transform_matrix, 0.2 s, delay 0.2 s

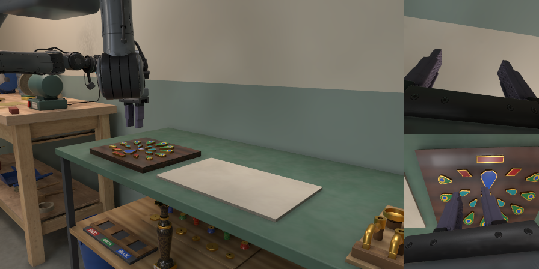R 219 -85 133, -1 0 -100, -7 100 0, 33. L 413 246 305, 98 -3 -17, 4 100 4, 94. Base. Camera -459 -899 323, 77 60 -21, 61 -79 1
right matrix: -0.997 -0.074 -0.010 0.219 -0.074 0.997 -0.002 -0.085 0.010 -0.001 -1.000 0.133; gripper: 0.033
left matrix: -0.171 0.037 0.985 0.413 0.047 0.998 -0.029 0.246 -0.984 0.041 -0.172 0.305; gripper: 0.094
base: 0.000 0.000 0.000

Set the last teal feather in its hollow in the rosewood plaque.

right matrix: -0.998 -0.056 -0.010 0.216 -0.056 0.998 -0.001 -0.089 0.010 -0.001 -1.000 0.132
left matrix: -0.170 0.036 0.985 0.414 0.048 0.998 -0.028 0.246 -0.984 0.042 -0.172 0.305
